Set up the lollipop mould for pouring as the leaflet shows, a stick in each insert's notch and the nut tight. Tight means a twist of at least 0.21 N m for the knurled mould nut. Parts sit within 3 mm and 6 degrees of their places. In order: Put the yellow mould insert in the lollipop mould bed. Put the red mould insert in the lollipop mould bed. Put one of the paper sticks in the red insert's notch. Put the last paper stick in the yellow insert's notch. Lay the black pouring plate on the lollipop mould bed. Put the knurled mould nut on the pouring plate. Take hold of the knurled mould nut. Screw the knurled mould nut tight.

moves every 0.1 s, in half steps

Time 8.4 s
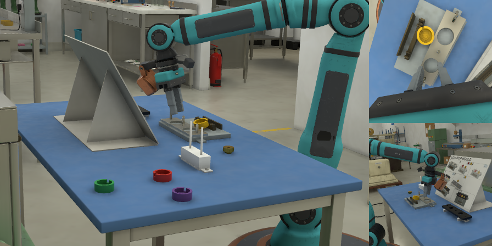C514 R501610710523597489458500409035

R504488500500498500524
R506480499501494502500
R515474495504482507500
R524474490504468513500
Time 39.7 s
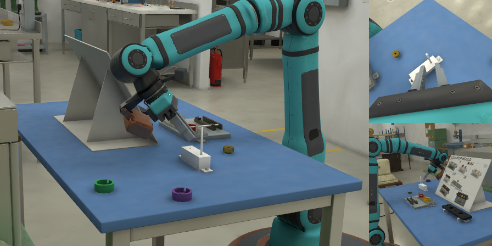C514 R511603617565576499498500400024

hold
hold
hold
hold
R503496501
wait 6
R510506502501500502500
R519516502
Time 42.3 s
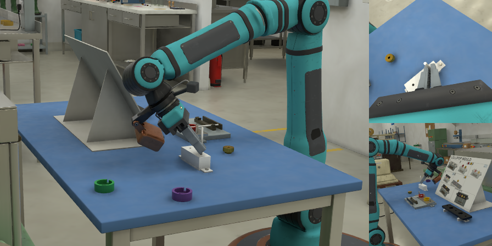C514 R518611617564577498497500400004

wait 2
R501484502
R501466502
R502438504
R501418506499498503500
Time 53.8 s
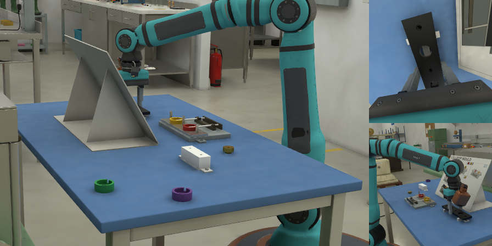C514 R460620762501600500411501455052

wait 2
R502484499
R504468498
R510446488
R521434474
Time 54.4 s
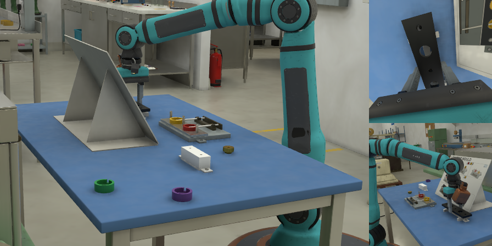C514 R461616761500600500411501455052

R542440446
R562456418
R581468393
R591474379
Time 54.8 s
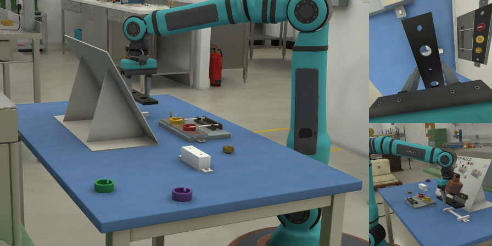C514 R469608750500600501411501455052

R598478373
R599478370
R598478369
R598478369498500501500
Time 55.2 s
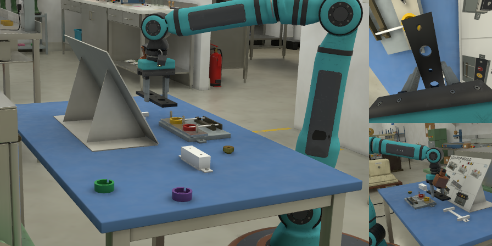C514 R485605728500600501411501455052

R598480369
R598486373
R586500390
R568514412
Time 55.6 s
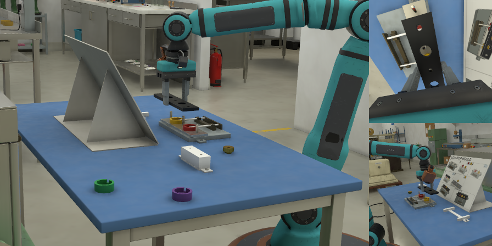C514 R500603707499600501411500455052

R543526443
R522532469
R510524488
hold
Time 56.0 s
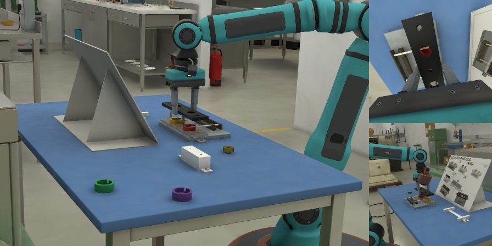C514 R506608700500600501411500455052

hold
hold
hold
hold
hold
hold
R501498502
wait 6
R501498502
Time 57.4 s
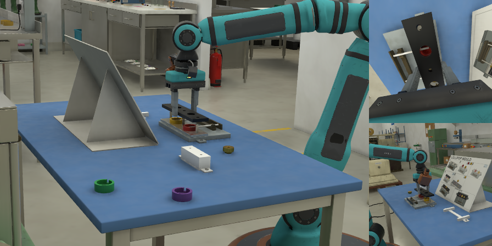C514 R506609700500600500411500455052

R499504503
R499508503
R499510503
R501510502
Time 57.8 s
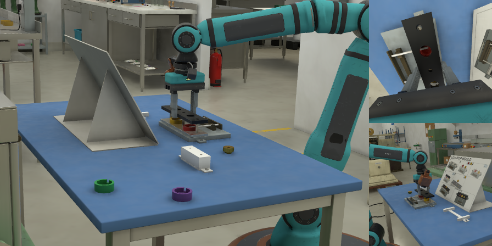C514 R505610700500600500411500455052

R503512501
R503512501
R503512501
R500510500
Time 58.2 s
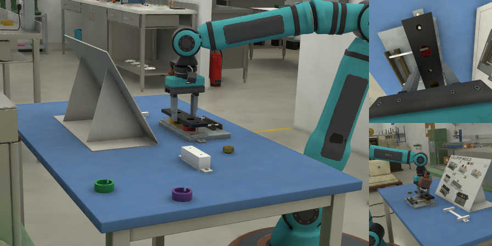C514 R505613700500600500411500455052

R500510500
R500512500
R503510501
R503506501
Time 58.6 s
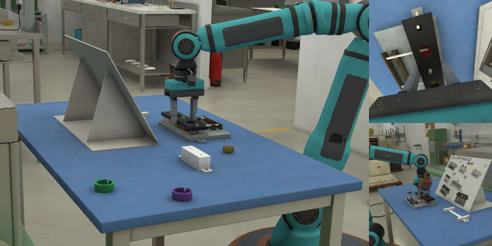C514 R505615700500600500411500455052

hold
hold
R503496501
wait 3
R500498500500500500510
hold
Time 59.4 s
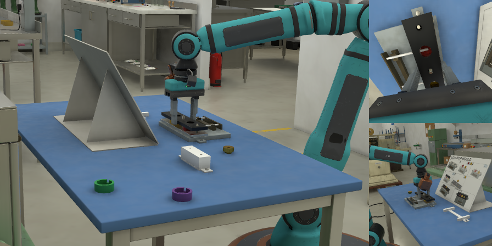C514 R505615700500600500411500455061

hold
hold
R503498501
R503488501
R502476499
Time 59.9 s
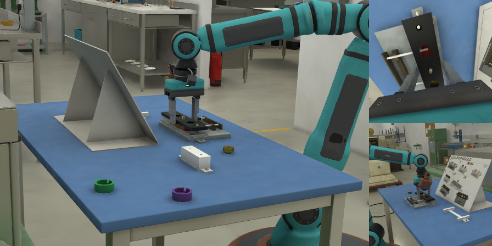C514 R505614700500600500411500455062

R505458493500494504500
R512448483500486509500
R520456463498470519500
R530472443498454528500
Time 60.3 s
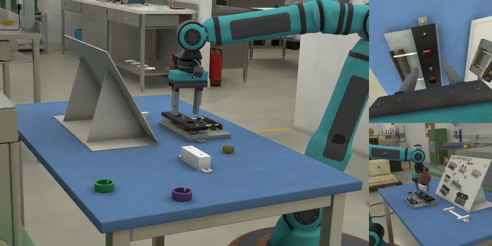C514 R507607697494600500416494446062

R543486420500436536500
R554492402501422538500
R563494388503412532500
R567496384504408522500
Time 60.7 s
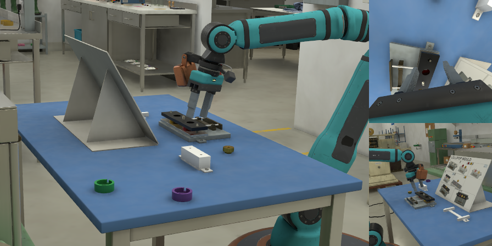C514 R516606680476597494450483415062

R573498381511406508500
R578498383514404493500
R579502389521408479500
R574506398523412471500
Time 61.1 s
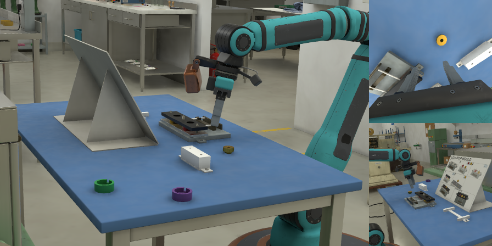C514 R527606664481598492495491401062

R563518415522428469500
R550530435517444471500
R533540459510464479500
R519540479
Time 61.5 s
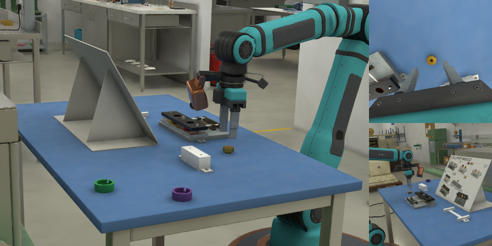C514 R536611651499600500531500405062

R510528493
R504514498
R502504499
R502500499500500500500
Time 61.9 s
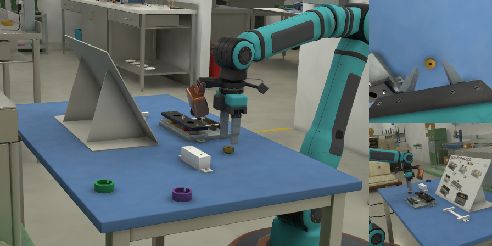C514 R536614651500600500532500405062

hold
hold
hold
R501500502
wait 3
R501506502500500500482
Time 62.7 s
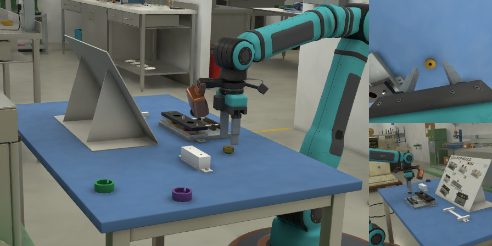C514 R536614651500600500532500405062

R501514502
R501526502
R501532502
R501532502
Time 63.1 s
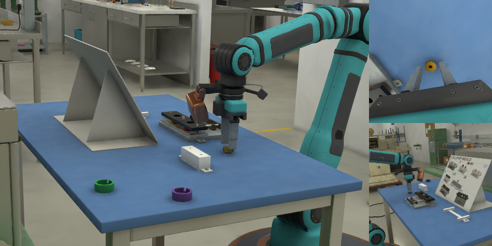C514 R536619651500600500532500405044

R503526501
R503516501
hold
hold
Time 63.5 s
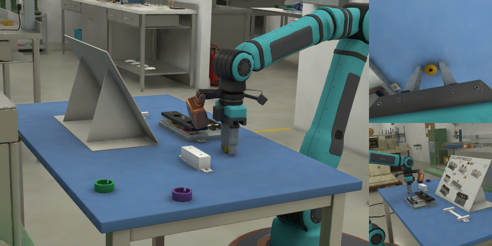C514 R536621651500600500532500405044

hold
R501498502500500500475
hold
hold
hold
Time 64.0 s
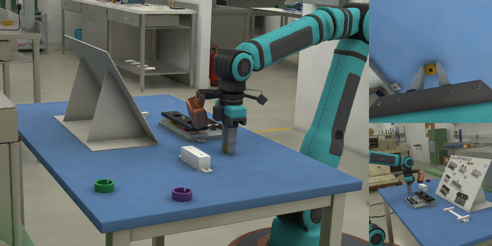C514 R536621651500600500532500405027

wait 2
R502488499
R500474500500498500500
R498452505500496500500
R495440512500490500500
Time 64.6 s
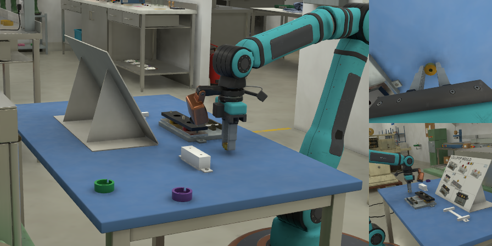C514 R536618651500600500533500406027

R486444525500478500500
R476456541500464500500
R463468561502448499500
R452474578500434500500
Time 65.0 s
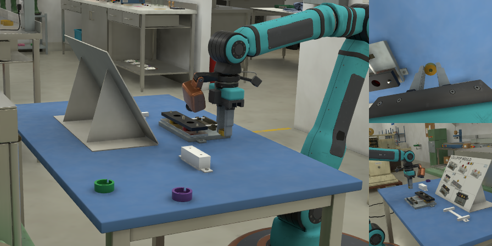C514 R532610657501600500550499413027

R444476590501422502500
R440476599501416502500
R437474603503412501500
R435474604503412501500
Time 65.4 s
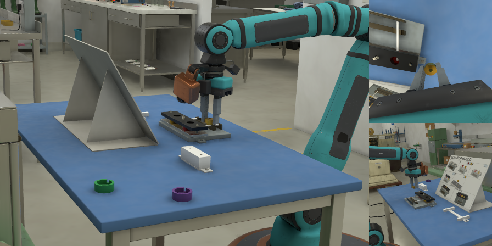C514 R523606673500600499583499445027

R435474604503410501500
R437474603503412501500
R442478598503416501500
R446484589502426499500
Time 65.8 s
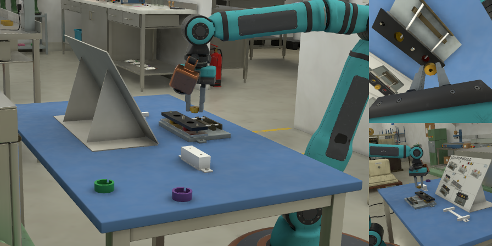C514 R512602689500600500600500492027

R458498572502440499500
R467512555502454499500
R481522534501470502500
R491526518501484502500
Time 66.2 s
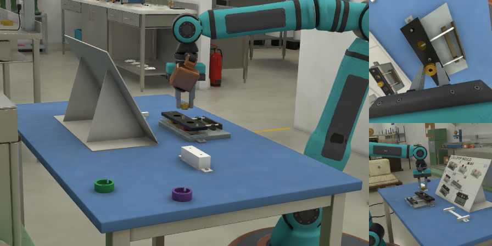C514 R506604699501600500598499522027

R499518507
R501510502
hold
hold
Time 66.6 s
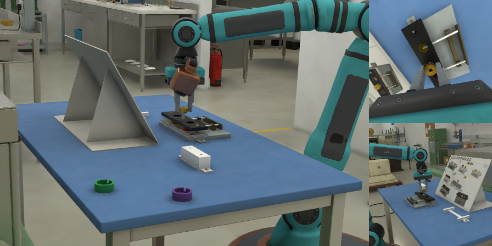C514 R505606700500600500597500525027

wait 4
R502504504
R503510505
R502514504
R503516501
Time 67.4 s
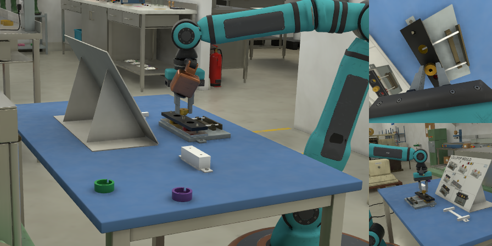C514 R505608701500600500597500525027

R503514501
R503512501
R503508501
hold
hold
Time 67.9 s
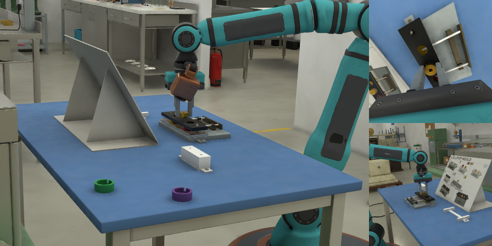C514 R505610701500600500597500525027

R503504501500544500500
R503504501500588500500
R503504501500620500500
R503504501500632500500
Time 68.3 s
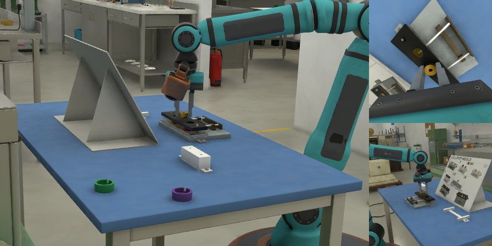C514 R505610701500600500599500487027

R503504501500634500500
R503504501500636500500
R503504501500636500500
R501504502500636500500
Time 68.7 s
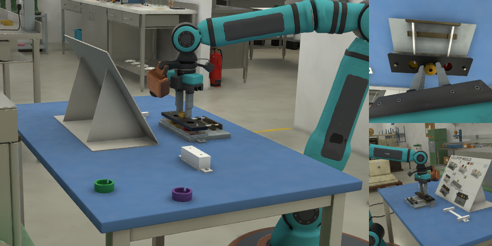C514 R505610701500600500562500421027

R501504502500636500500
R501504502501636502500
R501504502501636502500
R501504502500638500500
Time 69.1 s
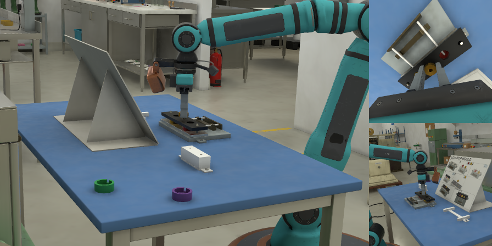C514 R506610700500600500488500401027

R501504502500638500500
R501504502500636500500
R501504502500636500500
R501504502500636500500
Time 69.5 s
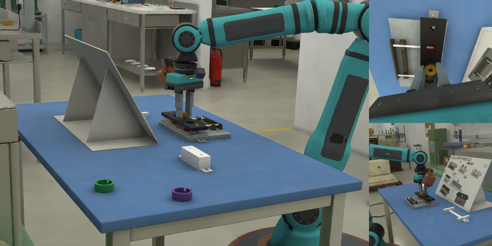C514 R505610700500600500421500438027

R501504502500636500500
R501504502500636500500
R501504502500636500500
R502504504500636500500
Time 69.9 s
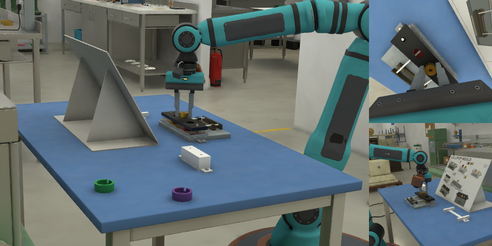C514 R505610700500600500401500512027

R502504504500636500500
R502504504500638500500
R502504504500638500500
R502504504500630500500
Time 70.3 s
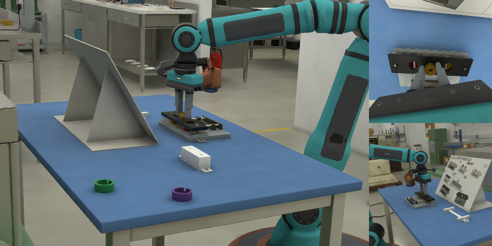C514 R505610700500600500431500572027

R502504504500592500500
R504504503500550500500
hold
hold
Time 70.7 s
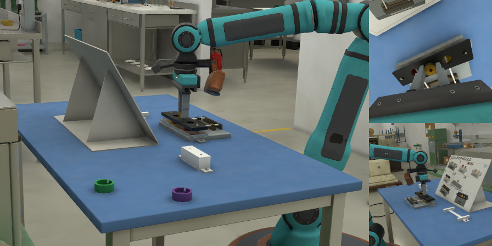C514 R505610700500600500474500597027

hold
hold
R503498501500500500500
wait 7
R503500501500454500510
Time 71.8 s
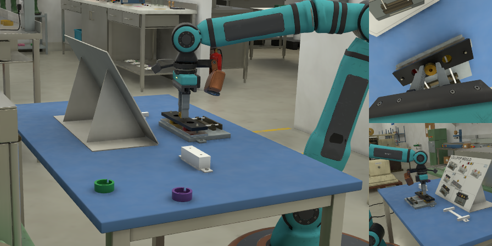C514 R505610700500600500474500597028

R503504501500408500509
R503502501500374500500
R503500501500362500500
R502498499500358500500
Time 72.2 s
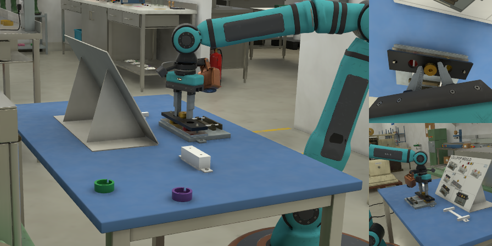C514 R505611701500600500418500557036

R502496499500356500500
R502496499500356500500
R503496501500358500500
R503496501501358502500
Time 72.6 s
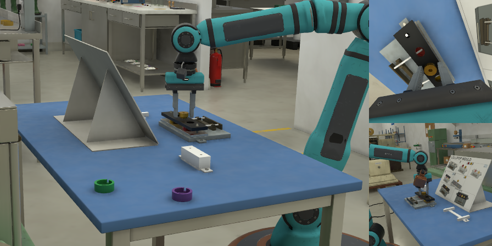C514 R505610700501600500403500478036

R503498501501358502500
R502498499501356502500
R502498499500356500500
R500498500500356500500
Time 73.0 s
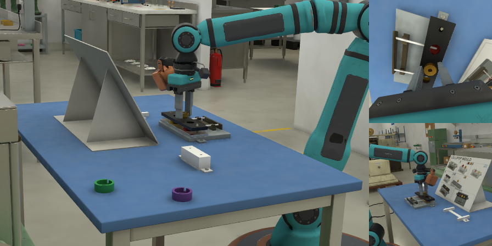C514 R505610700500600500451500413036

R501498502500358500500
R503498501500358500500
R503498501498358501500
R503498501498356501500
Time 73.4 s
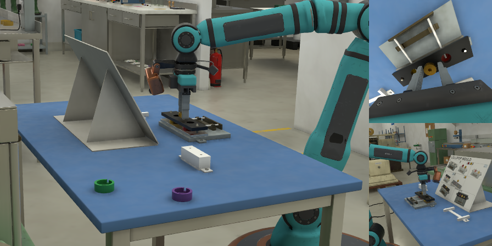C514 R505610700500600500531500405036

R503498501500356500500
R503498501500358500500
R501498502500358500500
R501498502500358500500
